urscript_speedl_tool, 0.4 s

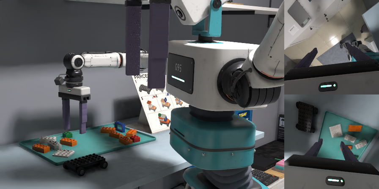R -251 404 1419, 1 100 -1, -79 1 61, 78. L 4 79 606, 0 100 0, -27 0 96, 128. Base. Camera 507, 0 18 98, 100 -2 0

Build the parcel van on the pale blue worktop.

speedl(in_tool([-0.115, 0.199, 0.028, 0.00, -0.01, -0.17]), a=5) # right
rq_move(100) # right
speedl(in_tool([0.000, 0.000, 0.000, 0.00, 0.00, 0.00]), a=5) # left
rq_move(0) # left
set_base([0.000, 0.000, 0.000])
